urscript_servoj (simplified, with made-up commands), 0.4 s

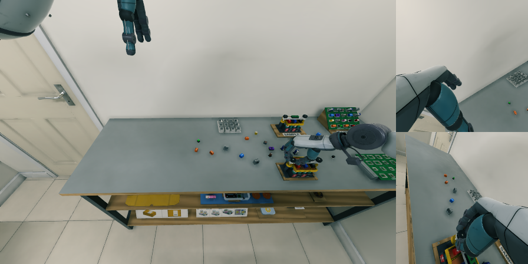R joints 52 89 -51 114 98 -38 -27, 556 -444 108, 0 0 -100, 73 68 0, 15, tips 21 40 153, 34 75 154, 9 74 153. L joints 110 42 -50 113 69 -111 57, 655 159 552, 0 0 -100, -100 0 0, 119, tips 21 14 152, 30 -130 154, 6 -130 154. Torso joints 497. Base. Camera 187 -2 648, 72 -1 -70, -2 -100 0
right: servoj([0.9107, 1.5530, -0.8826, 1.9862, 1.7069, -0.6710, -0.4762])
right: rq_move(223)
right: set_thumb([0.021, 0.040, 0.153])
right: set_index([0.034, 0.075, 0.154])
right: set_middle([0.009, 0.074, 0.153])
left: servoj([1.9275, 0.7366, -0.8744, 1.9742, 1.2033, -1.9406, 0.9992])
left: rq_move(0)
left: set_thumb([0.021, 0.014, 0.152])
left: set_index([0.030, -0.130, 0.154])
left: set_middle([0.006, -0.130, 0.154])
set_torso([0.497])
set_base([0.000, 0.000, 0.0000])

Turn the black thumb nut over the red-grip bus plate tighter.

right: servoj([0.9098, 1.5565, -0.8827, 1.9896, 1.6999, -0.6659, -0.4617])
right: rq_move(255)
right: set_thumb([0.026, 0.078, 0.136])
right: set_index([0.031, 0.056, 0.147])
right: set_middle([0.008, 0.056, 0.146])
set_base([0.000, 0.000, 0.0004])
